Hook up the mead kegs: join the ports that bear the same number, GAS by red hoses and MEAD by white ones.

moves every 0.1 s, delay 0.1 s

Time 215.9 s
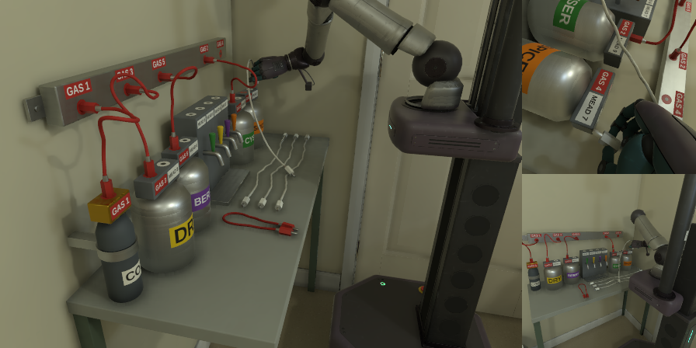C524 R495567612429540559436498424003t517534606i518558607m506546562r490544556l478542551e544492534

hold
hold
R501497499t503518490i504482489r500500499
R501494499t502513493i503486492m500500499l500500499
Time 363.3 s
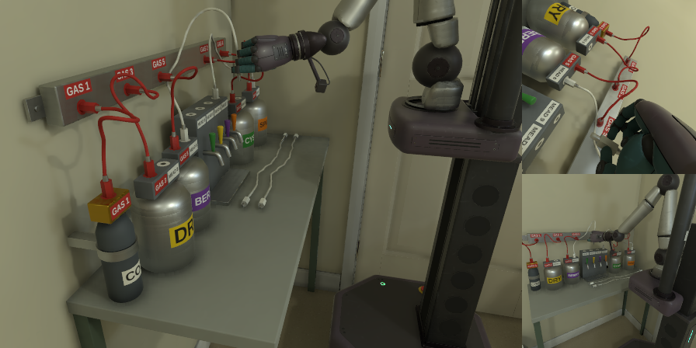C524 R483537490417526549450500414004t519533607i518558609m507545563r490543556l478542551e593452508

R456512560
R457512559
R460511556
R466509548
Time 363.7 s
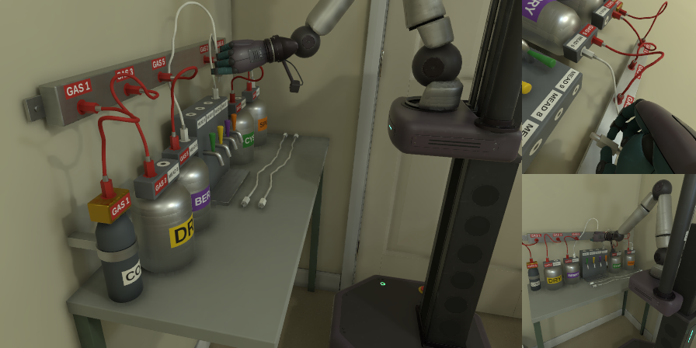C524 R469541508416526549450500414004t519533608i518558609m507545563r490543556l478542551e582456519

R475507537
R485504523
hold
hold
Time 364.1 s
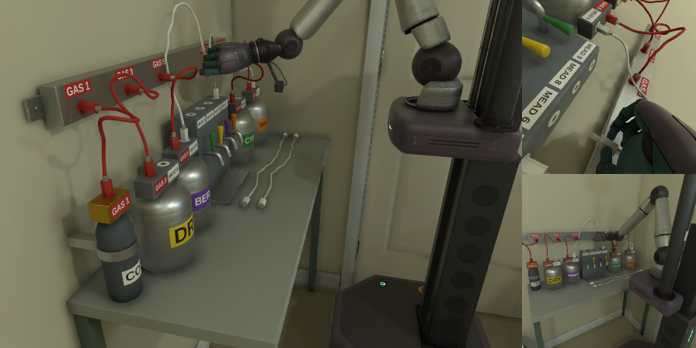C524 R462544520416526549450500414004t519533608i518558609m507545563r490543556l478542551e577461527

hold
hold
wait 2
R501506499
R502514499501500500500t499520487i504480486
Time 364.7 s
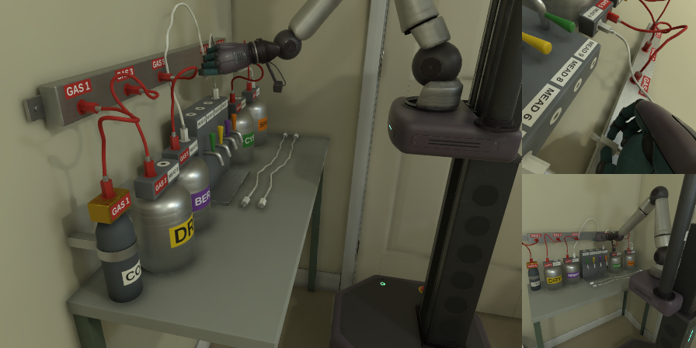C524 R461544520416526549450500414004t519533608i518558609m507545563r490543556l478542551e576462528

R502523499t499518488i504482487
R502527499502500500500t499517489i503483488e481514510
R502526500t499516490i503484489e481515511
R502523500501500501500t499515491i503485490e483514510
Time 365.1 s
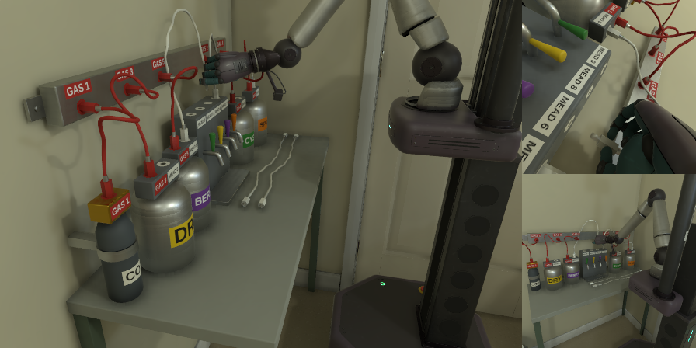C524 R461551520416525549450501414004t518533608i519558609m507545563r490543556l478542551e572464530

R502517500
R502512500t499514492i502485491
R501506500
R501503500i503486491
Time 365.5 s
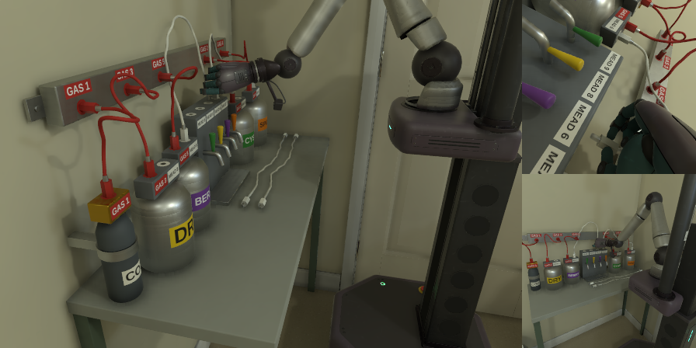C524 R462556520416524549450501414004t517533607i519558609m507545563r490543556l478542551e568468532

Rt500513492i501486491
hold
hold
hold
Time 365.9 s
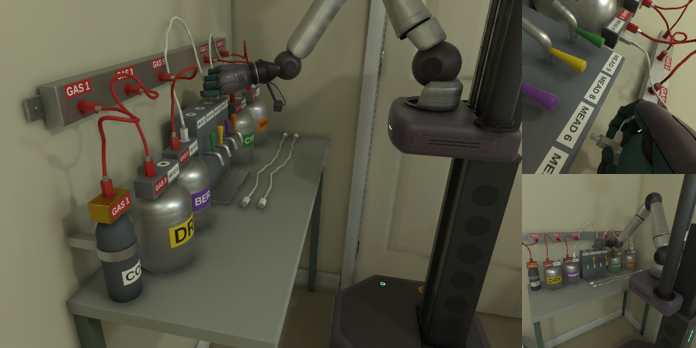C524 R462557520416524549450501414004t517533607i520558609m507545563r490543556l478542551e567468533

hold
hold
hold
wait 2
R501500500500500503500t501514492i501484489
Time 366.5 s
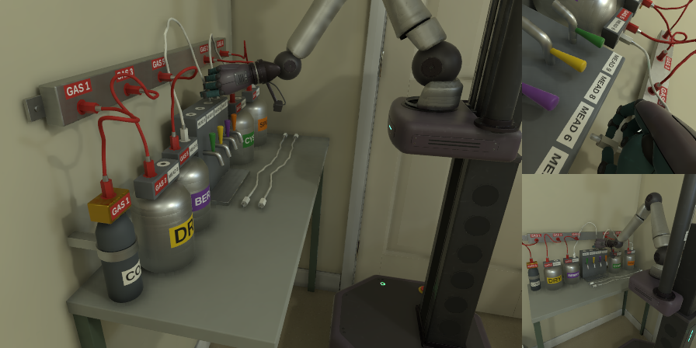C524 R462557520416524549450501414004t517533607i521558609m507545563r490543556l478542551e567468533

R500500500499500506500t501515491i501483488
R500501499499500508500
R501501499499500509500
R501500500
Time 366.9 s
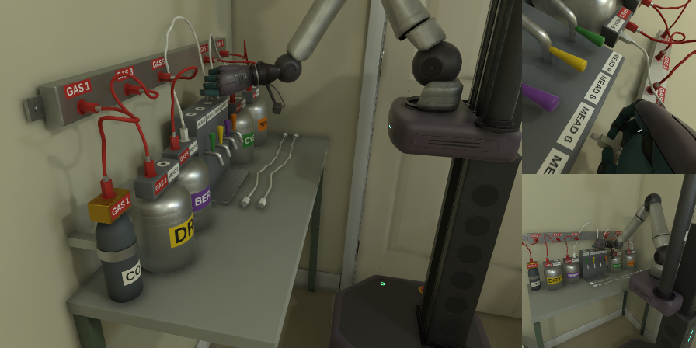C524 R461557520415521549450498414004t517533607i518559609m507545563r490543556l478542551e566470534

hold
hold
hold
hold
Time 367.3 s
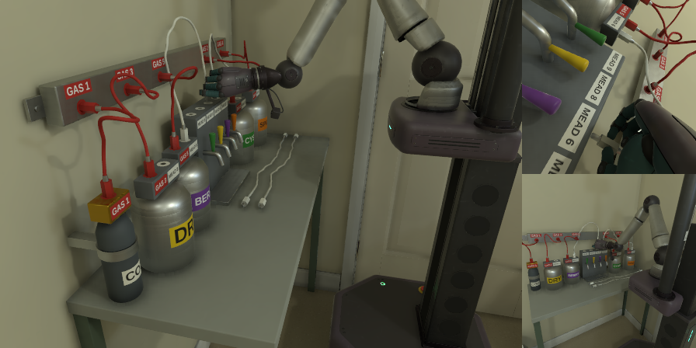C524 R461557519414516549450495414004t517533607i518559609m507545563r490543556l478542551e564472535

R502500500
hold
R503500500
R504501501
R504501501500501501500
R504502501
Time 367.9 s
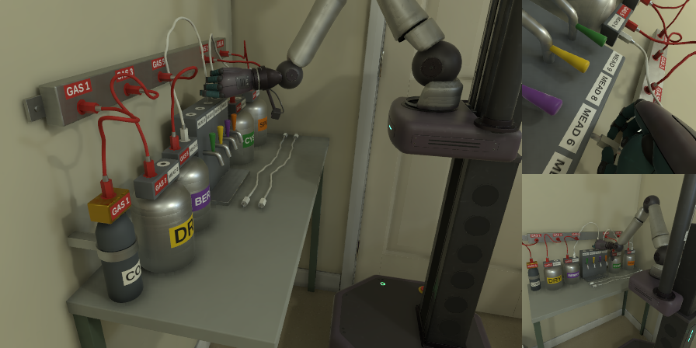C524 R462557519414516549450495414004t517533607i518559609m507545563r490543556l478542551e564472535

R503503500
R502505500
hold
R501504500
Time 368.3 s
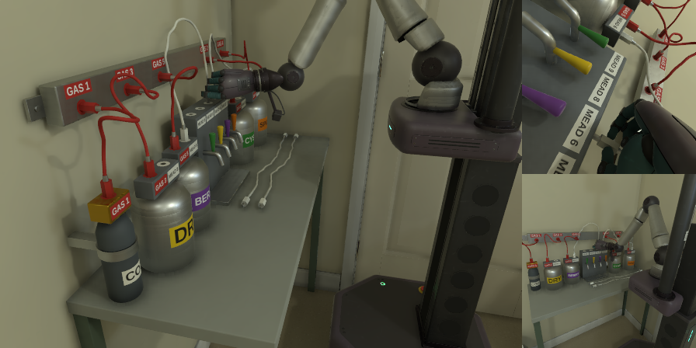C524 R462558520415516549449495414004t517533607i518559609m507545563r490543556l478542551e563472535

R501502500t502515492
hold
hold
R501502500t502516491i504482486
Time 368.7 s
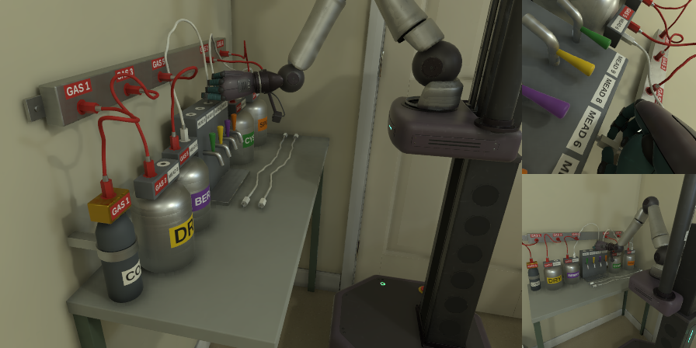C524 R462559520415515550449495414004t517533607i518558609m507545563r490543556l478542551e562473535

R501503500t502518490i505481485
R501505500
R501506500
R501507501
R501505501
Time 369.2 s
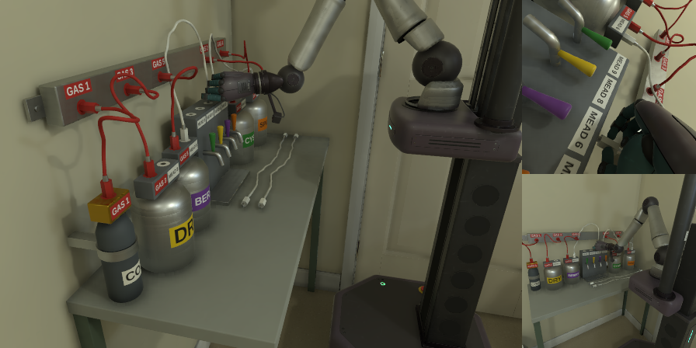C524 R462560520415516549449495414004t517533607i518558609m507545563r490543556l478542551e561474535

R501505501
hold
hold
hold
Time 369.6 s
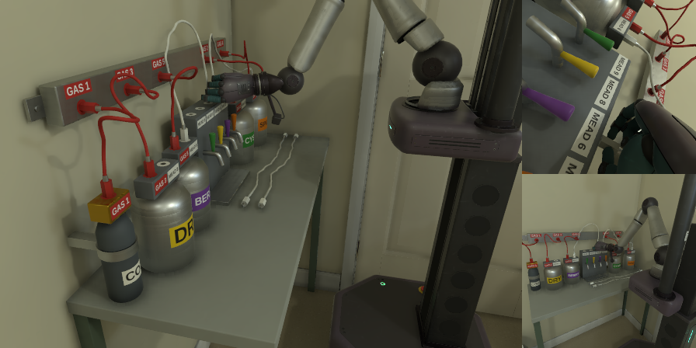C524 R462560520414515549449495414004t516533607i518559609m507545563r490543556l478542551e561474536

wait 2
Rt503517491i504481486
Rt501508496i502490494
Rt500499500i499500500
R501502500t500497500i500502500
Rt500495501i499504500
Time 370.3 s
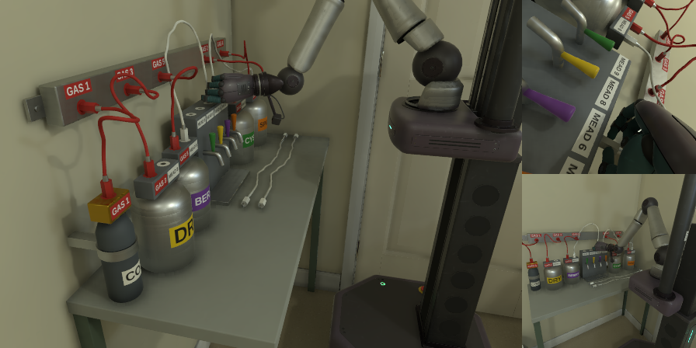C524 R462561520414515549449495414004t516533607i518559609m507545563r490543556l478542551e561474536

Rt500493500i499508499m500499503r500498502l500499502
Rt501497500i499506499m500499506r500499503l500499503
R502499500t502500499i500503499m500500506r500498507l501498506
Ri500500499m500500506r500500505l501500504
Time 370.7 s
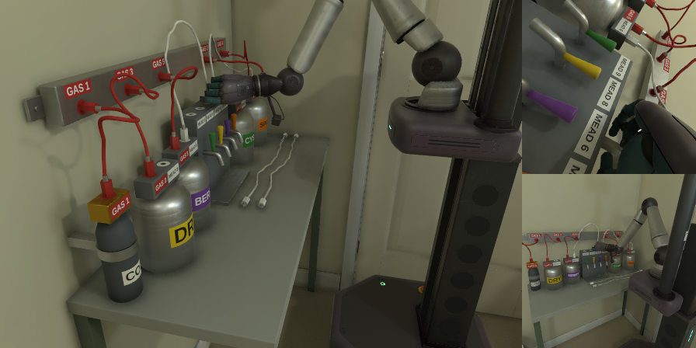C524 R462561520415516550449495414014t516526607i517566608m507544566r490542558l478541552e561475536

Rm500500505r500500502l500500502
Rt500501500i500499500m499499504r500500502l500500502
R501498500
hold
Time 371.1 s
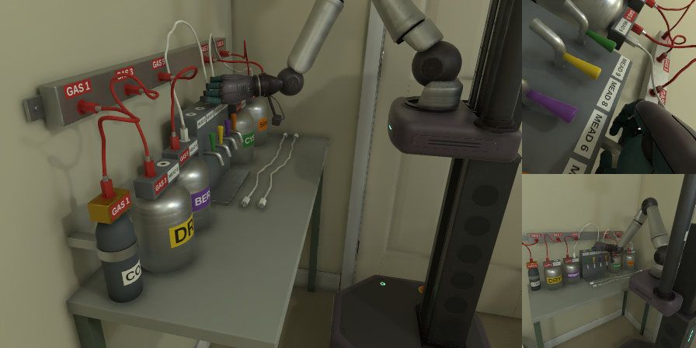C524 R462561520415516550449495414012t517528606i517566608m506544573r490541563l478540557e561475536

R501496500m500500501r500500502l501500501
R501495500
R501494501r500499501l500500501
R501494501r500499501l500499501
